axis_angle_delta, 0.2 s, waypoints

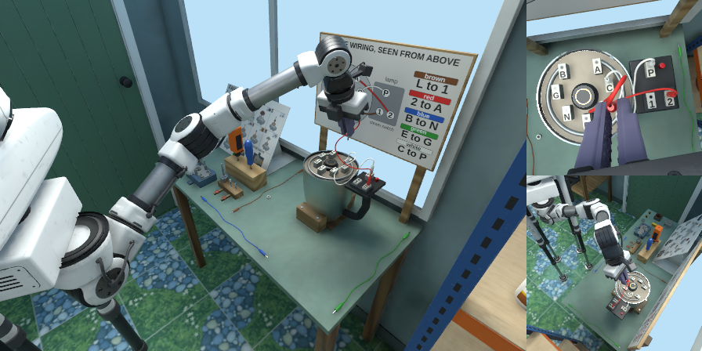R 885 169 355, 37 16 -92, 49 -87 5, 7. Base. Camera 503 -428 726, 19 78 -60, 96 -27 -5

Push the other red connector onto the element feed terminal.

position: 3.0 3.1 -0.7; rotation: 0.91 -0.36 0.20 4.2; gripper: 0.0
